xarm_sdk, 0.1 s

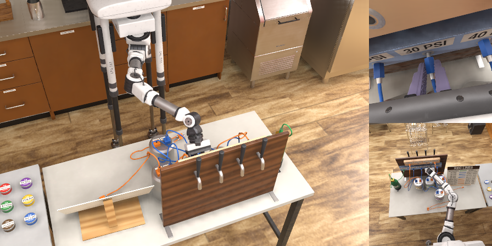R 1032 55 1013, 64 -1 -77, 0 -100 1, 15. Base. Camera 2066 -445 2450, -66 26 -71, 36 93 1
arm.set_servo_cartesian([1031.5, 54.8, 1013.4, 179.0, -39.5, 0.6])
arm.set_gripper_position(118)
base.move(0.0, 0.0, 0.0)

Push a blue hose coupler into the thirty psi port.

arm.set_servo_cartesian([1040.4, 54.9, 1010.3, 179.5, -40.6, 0.3])
arm.set_gripper_position(1)
base.move(0.2, 0.0, 0.0)
